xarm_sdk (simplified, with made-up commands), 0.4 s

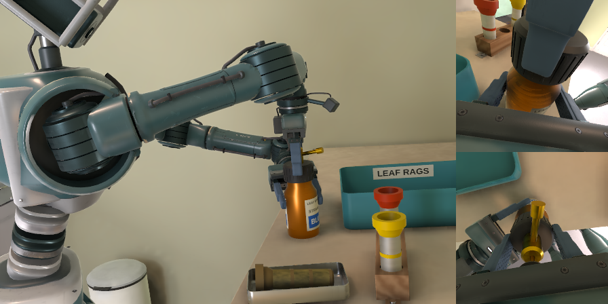R 508 -6 980, 0 0 -100, -48 -88 0, 65. L 507 -9 900, -24 -90 -35, -97 25 1, 72. Base. Camera 15 -1061 1280, 29 93 -21, 94 -32 -11
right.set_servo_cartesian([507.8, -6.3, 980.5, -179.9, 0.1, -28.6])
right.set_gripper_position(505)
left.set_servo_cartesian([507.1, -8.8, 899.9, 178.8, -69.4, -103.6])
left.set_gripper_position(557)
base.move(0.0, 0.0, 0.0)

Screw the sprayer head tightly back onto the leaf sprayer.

right.set_servo_cartesian([507.6, -7.1, 976.3, -180.0, 0.2, -77.2])
right.set_gripper_position(429)
left.set_servo_cartesian([507.1, -8.4, 899.7, 178.6, -69.5, -103.1])
left.set_gripper_position(482)
base.move(0.0, 0.1, 0.0)
